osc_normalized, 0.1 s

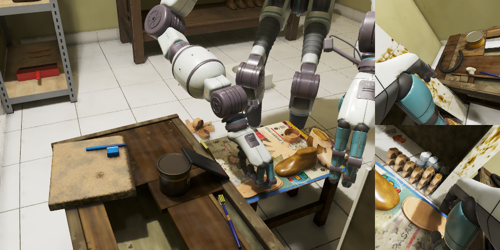R 640 44 355, 1 1 -100, 58 82 1, 30, tips 24 23 134, 24 93 136, 9 54 93. L 785 240 623, 0 0 -100, -100 0 0, 119, tips 21 13 152, 30 -130 154, 6 -130 154. Camera 1430 176 1072, -76 -33 -55, -40 92 0

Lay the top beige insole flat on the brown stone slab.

[0.038, 0.014, -0.004, 0.000, 0.000, 0.000, 0.50, 0.000, 0.000, 0.000, 0.000, 0.000, 0.000, 0.000, 0.000, 0.000, 0.000, 0.000, 0.000, 0.000, 0.000, 0.000, -1.00, 0.000, 0.000, 0.000, 0.000, 0.000, 0.000, 0.000, 0.000, 0.000]
